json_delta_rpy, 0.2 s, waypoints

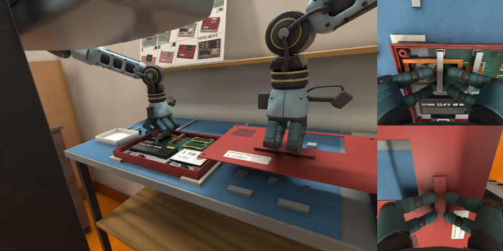R 287 -181 877, 0 1 -100, -100 0 0, 9, tips 19 -13 108, 19 13 109, -19 13 109, -19 -13 109. L 377 240 824, 0 0 -100, 1 -100 0, 21, tips 19 19 109, 19 -19 109, -19 -19 109, -19 19 109. Base. Camera -114 -250 1073, 76 57 -30, 57 -81 -11

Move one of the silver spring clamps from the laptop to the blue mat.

{"right": {"position": {"x": 0.0, "y": 0.1, "z": 0.6}, "rotation": {"roll": -0.3, "pitch": 0.2, "yaw": -0.2}, "grip": 0.00, "thumb": {"thumb_x": 0.0, "thumb_y": 16.0, "thumb_z": -15.0}, "index": {"index_x": 0.0, "index_y": -22.0, "index_z": -22.0}, "middle": {"middle_x": 0.0, "middle_y": -22.0, "middle_z": -22.1}, "ring": {"ring_x": 0.0, "ring_y": 22.0, "ring_z": -23.0}}, "left": {"position": {"x": -0.8, "y": 0.0, "z": -4.5}, "rotation": {"roll": -0.2, "pitch": 0.2, "yaw": -0.2}, "grip": 0.10, "thumb": {"thumb_x": 0.0, "thumb_y": -5.0, "thumb_z": 0.0}, "index": {"index_x": 0.0, "index_y": 5.0, "index_z": 0.0}, "middle": {"middle_x": 0.0, "middle_y": 5.0, "middle_z": 0.0}, "ring": {"ring_x": 0.0, "ring_y": -5.0, "ring_z": 0.0}}, "base": {"forward": 0.9, "left": 0.1, "turn_left": 0.0}}
